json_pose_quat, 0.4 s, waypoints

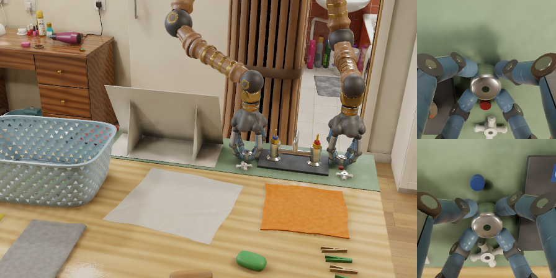R 540 93 25, 0 0 -100, 64 77 0, 40, tips 0 -29 179, 30 -1 179, 0 30 179, -29 0 179. L 445 434 25, 0 0 -100, -79 62 0, 39, tips 0 28 178, 29 0 178, 0 -30 179, -29 -1 178. Base. Camera 2168 461 899, -85 -27 -44, -32 95 2
{"right": {"position": [0.540, 0.093, 0.025], "rotation": [0.001, 0.340, 0.941, -0.001], "gripper": 0.040, "thumb": [0.000, -0.029, 0.179], "index": [0.030, -0.001, 0.179], "middle": [0.000, 0.030, 0.179], "ring": [-0.029, 0.000, 0.179]}, "left": {"position": [0.445, 0.434, 0.025], "rotation": [0.001, 0.437, -0.899, 0.001], "gripper": 0.039, "thumb": [0.000, 0.028, 0.178], "index": [0.029, 0.000, 0.178], "middle": [0.000, -0.030, 0.179], "ring": [-0.029, -0.001, 0.178]}, "base": [0.000, 0.000, 0.000]}

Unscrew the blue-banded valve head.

{"right": {"position": [0.539, 0.094, 0.067], "rotation": [0.001, 0.434, 0.901, 0.001], "gripper": 0.059, "thumb": [0.000, -0.040, 0.179], "index": [0.040, -0.001, 0.178], "middle": [0.000, 0.040, 0.179], "ring": [-0.040, 0.000, 0.179]}, "left": {"position": [0.444, 0.433, 0.068], "rotation": [0.002, 0.440, -0.898, 0.001], "gripper": 0.054, "thumb": [0.000, 0.037, 0.178], "index": [0.037, 0.000, 0.178], "middle": [0.000, -0.037, 0.179], "ring": [-0.037, 0.000, 0.179]}}
